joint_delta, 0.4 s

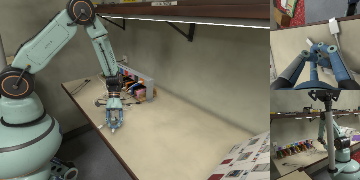R joints 10 36 122 132 -45 160, 290 -196 9, -36 -49 -79, 47 64 -61, 11, tips 0 29 103, 4 -2 141, -6 -3 142. Torso joints 287. Base. Camera 1 -731 536, 55 69 -46, 79 -62 1

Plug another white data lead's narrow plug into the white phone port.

R525432525450498467504t500501500i487497492m513498492 B500500500
